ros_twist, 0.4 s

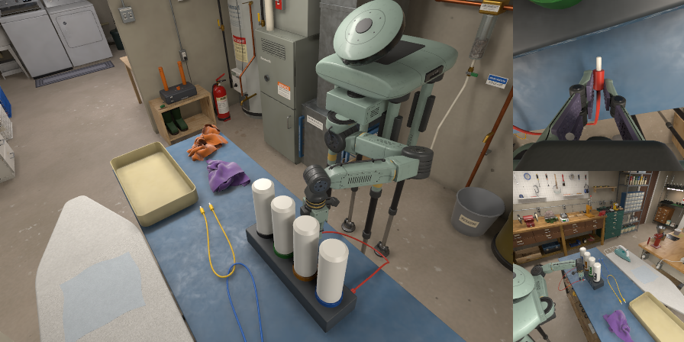R 622 228 50, 4 3 -100, -31 -95 -4, 13. Base. Camera 1136 698 922, -42 -65 -64, -79 61 -9

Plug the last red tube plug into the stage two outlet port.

twist: {linear: {x: -0.035, y: -0.170, z: 0.000}, angular: {x: -0.03, y: -0.05, z: 0.40}}
gripper: {position: 0.000}
cmd_vel: {linear: {x: 0.000, y: 0.000}, angular: {z: 0.000}}
